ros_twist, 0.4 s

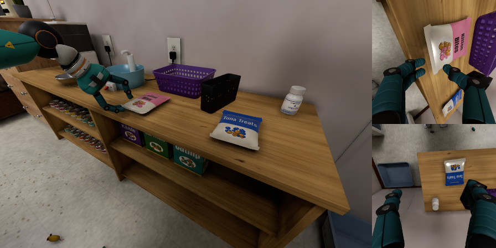R 529 -48 331, 0 0 -100, 0 100 0, 126, tips 0 -75 146, 12 74 147, -12 74 147. L 451 465 61, 56 -14 -81, 79 -20 58, 35, tips 0 27 146, 12 -25 147, -12 -25 147. Camera 168 45 275, 71 42 -56, 51 -86 0

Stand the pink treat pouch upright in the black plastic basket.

right_twist: {linear: {x: 0.000, y: 0.000, z: 0.000}, angular: {x: 0.00, y: 0.00, z: 0.00}}
right_gripper: {position: 0.126}
right_thumb: {thumb_x: 0.000, thumb_y: 0.000, thumb_z: 0.000}
right_index: {index_x: 0.000, index_y: 0.000, index_z: 0.000}
right_middle: {middle_x: 0.000, middle_y: 0.000, middle_z: 0.000}
left_twist: {linear: {x: 0.026, y: 0.009, z: -0.053}, angular: {x: -0.02, y: -0.01, z: 0.02}}
left_gripper: {position: 0.036}
left_thumb: {thumb_x: 0.000, thumb_y: 0.000, thumb_z: 0.000}
left_index: {index_x: 0.000, index_y: 0.000, index_z: 0.000}
left_middle: {middle_x: 0.000, middle_y: 0.000, middle_z: 0.000}
